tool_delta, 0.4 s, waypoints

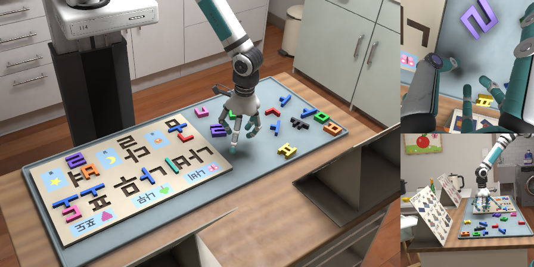R 138 824 994, -1 100 0, 100 1 4, 48, tips 0 -32 147, 113 -37 129, 19 26 146, -19 26 146, -113 -36 129. Base. Camera 1698, 1 65 76, 100 -1 0

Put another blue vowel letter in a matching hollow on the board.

R575628516499500534499t500500500i500500500m500500500r500500500l501500501 B500500500
